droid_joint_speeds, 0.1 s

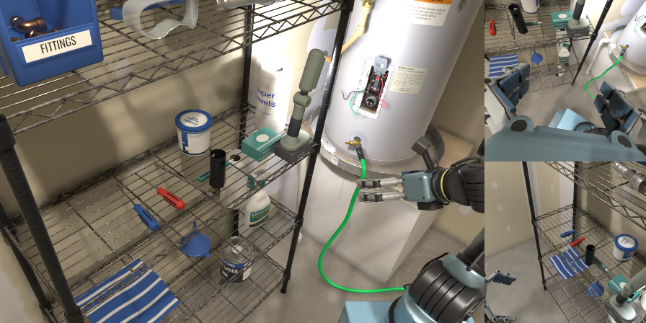R joints -124 -42 74 -49 96 -77, 324 242 212, 67 34 -66, 36 -93 -10, 120. Camera -315 607 802, 77 -5 -64, -2 -100 6

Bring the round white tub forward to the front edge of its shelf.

[0.65, -0.08, 0.12, -0.41, -0.91, -0.33, 0.00]
